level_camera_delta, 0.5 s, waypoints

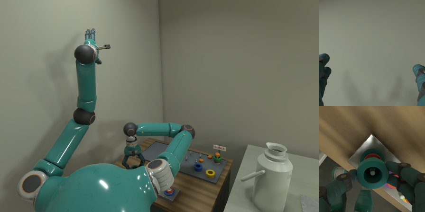R -169 669 907, 0 100 -1, 97 0 24, 40, tips 0 -28 145, 12 28 146, -12 28 146. L -308 26 979, -13 -8 99, 11 99 9, 126, tips 0 75 145, 12 -74 147, -12 -74 147. Base. Camera 756, -2 33 94, 100 5 0

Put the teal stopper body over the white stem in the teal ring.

R500531499500500500485t500530487i500474491m500474491 L500500500 B500500500
